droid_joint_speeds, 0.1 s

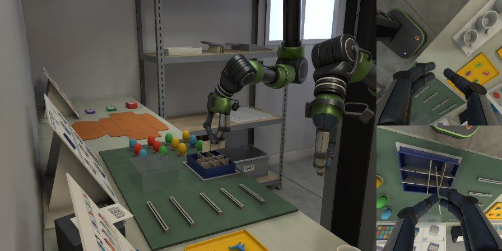R joints -25 -15 116 -38 -92 -82, 412 -138 918, 23 14 -96, -30 95 7, 0, tips 0 -8 145, 12 6 146, -12 5 146. L joints 6 -19 131 -21 -78 -148, 378 290 981, 0 -1 -100, 77 64 0, 16, tips 0 17 146, 12 -16 146, -12 -16 146. Torso joints 736. Base. Camera 905 803 1266, -38 -88 -27, -92 40 -2

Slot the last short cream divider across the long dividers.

[0.40, 0.01, -0.08, 0.05, -0.04, 0.19, 1.00, 0.000, 0.000, 0.000, 0.000, 0.000, 0.000, 0.000, 0.000, 0.000, 0.00, 0.00, 0.00, 0.00, 0.00, 0.00, 0.88, 0.000, 0.000, 0.000, 0.000, 0.000, 0.000, 0.000, 0.000, 0.000, 0.000, 0.000, 0.000, 0.00]
